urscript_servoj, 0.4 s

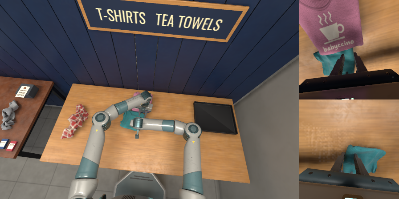R joints 82 10 -95 100 -111 83 100, 584 62 851, 21 4 -98, 14 99 7, 39. L joints 84 9 -94 61 -89 93 45, 686 49 854, -17 9 -98, -13 -99 -7, 38. Torso joints 687. Base. Camera 254 -19 1970, 47 2 -88, 11 -99 4
servoj([1.4379, 0.1768, -1.6649, 1.7390, -1.9395, 1.4417, 1.7429]) # right
rq_move(178) # right
servoj([1.4630, 0.1534, -1.6355, 1.0678, -1.5500, 1.6168, 0.7940]) # left
rq_move(180) # left
set_torso([0.687])
set_base([0.000, 0.000, 0.0000])

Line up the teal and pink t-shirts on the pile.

servoj([1.3945, 0.1778, -1.6872, 1.7319, -1.9860, 1.4135, 1.7582]) # right
rq_move(172) # right
servoj([1.4297, 0.1432, -1.6583, 1.0655, -1.5795, 1.5866, 0.7977]) # left
rq_move(174) # left
set_base([0.000, 0.000, 0.0003])
